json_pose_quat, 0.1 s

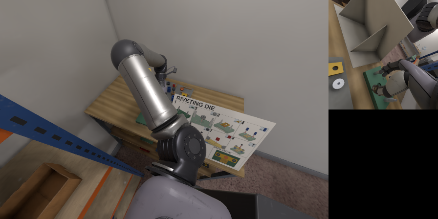R 249 -465 145, 0 1 -100, -44 90 1, 32, tips 13 17 104, 20 62 105, 5 63 105, -9 34 55. Base. Head -67 55. Camera 79 -69 649, 22 -52 -82, -92 -39 0
{"arm": {"position": [0.249, -0.465, 0.145], "rotation": [0.001, 0.225, -0.974, -0.004], "gripper": 0.032, "thumb": [0.013, 0.017, 0.104], "index": [0.020, 0.062, 0.105], "middle": [0.005, 0.063, 0.105], "ring": [-0.009, 0.034, 0.055]}, "base": [0.000, 0.000, 0.000], "head": [-1.173, 0.965]}

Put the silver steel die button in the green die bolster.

{"arm": {"position": [0.226, -0.505, 0.100], "rotation": [0.001, 0.297, -0.955, -0.001], "gripper": 0.036, "thumb": [0.013, 0.015, 0.104], "index": [0.020, 0.063, 0.105], "middle": [0.005, 0.064, 0.106], "ring": [-0.009, 0.034, 0.056]}}
